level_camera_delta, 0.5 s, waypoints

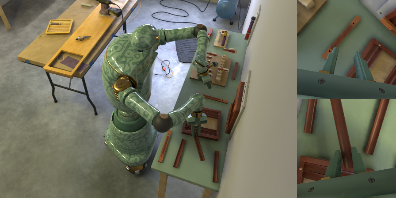R 278 1277 816, 5 90 -44, -99 -2 -14, 22. L 385 1197 1133, 40 91 5, 14 -1 -99, 35. Camera 1361, 0 76 65, 100 0 0

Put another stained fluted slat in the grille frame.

R491495556503443502490 L608467628499444489500
